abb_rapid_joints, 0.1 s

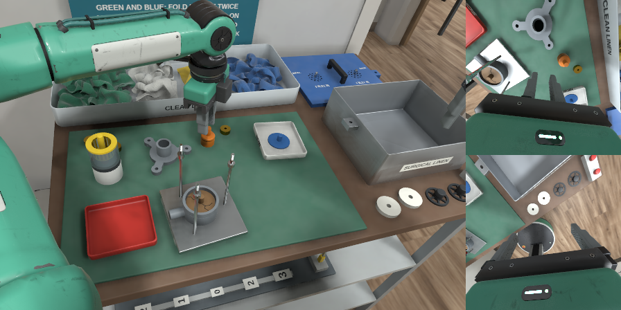R joints 107 44 -87 100 -75 102 -122, 570 -221 260, 0 0 -100, 0 -100 0, 110. L joints 99 49 -97 98 97 -87 -54, 608 261 122, 0 -4 -100, 97 -24 1, 24. Torso joints 585. Base. Camera 77 190 591, 70 1 -72, 13 -98 12
T_ROB_R: MoveAbsJ [107.3,44.2,-87.1,100.0,-75.0,102.4,-122.3], vmax, fine, tool0;
T_ROB_R: g_MoveTo 110.0;
T_ROB_L: MoveAbsJ [99.2,48.5,-97.0,98.2,97.2,-86.9,-54.4], vmax, fine, tool0;
T_ROB_L: g_MoveTo 24.5;
Set_torso [585.3];
Set_base [0.0,0.0,0.0];

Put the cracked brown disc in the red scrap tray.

T_ROB_R: MoveAbsJ [107.3,44.2,-87.1,99.9,-75.1,102.3,-122.3], vmax, fine, tool0;
T_ROB_L: MoveAbsJ [100.7,51.9,-94.8,105.6,100.1,-89.6,-55.1], vmax, fine, tool0;
Set_base [0.0,0.2,0.0];
